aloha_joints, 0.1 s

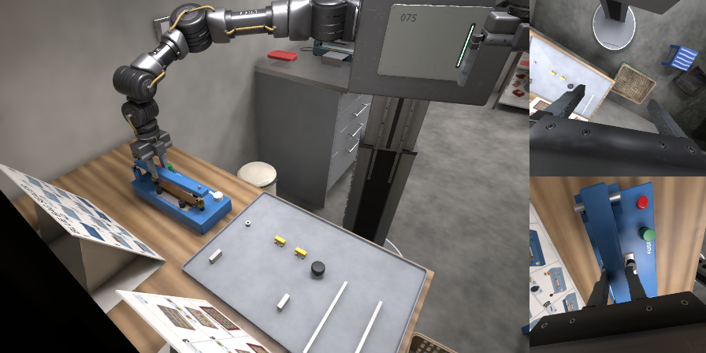R joints 81 80 -106 69 -65 9 10, 377 -705 126, 3 3 -100, -95 32 -2, 29. L joints 137 20 -88 139 -64 41 -140, 296 112 466, 0 0 -100, 0 100 0, 110. Torso joints 887. Camera 991 -151 714, -73 -24 -64, -30 95 -2
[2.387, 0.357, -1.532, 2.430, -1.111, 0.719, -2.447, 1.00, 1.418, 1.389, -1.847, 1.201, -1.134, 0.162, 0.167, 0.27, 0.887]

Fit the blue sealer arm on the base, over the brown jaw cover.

[2.387, 0.358, -1.532, 2.431, -1.110, 0.719, -2.446, 1.00, 1.413, 1.386, -1.848, 1.196, -1.129, 0.169, 0.165, 0.00, 0.887]
